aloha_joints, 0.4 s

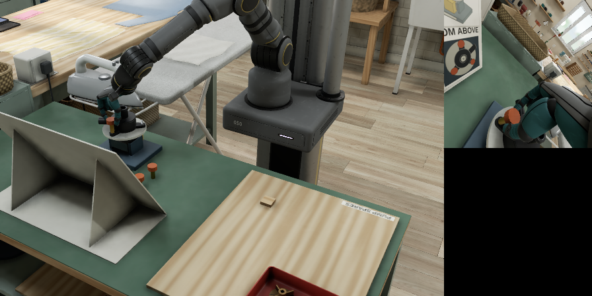R joints 3 33 -27 91 -28 51 89, 465 -280 134, -1 0 -100, -12 -99 0, 17, tips 12 19 104, 12 59 105, 6 37 54. Torso joints 576. Base. Camera 1377 570 811, -74 -41 -53, -49 87 1
[0.044, 0.571, -0.468, 1.596, -0.483, 0.886, 1.555, 0.21, 0.012, 0.019, 0.104, 0.012, 0.059, 0.105, 0.006, 0.037, 0.054, 0.576, 0.000, 0.000, 0.000]

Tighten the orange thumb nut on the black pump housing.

[0.505, 0.340, -0.088, 1.878, -0.339, 0.317, 0.516, 0.21, 0.013, 0.019, 0.104, 0.012, 0.060, 0.105, 0.005, 0.036, 0.061, 0.576, 0.000, 0.000, 0.000]
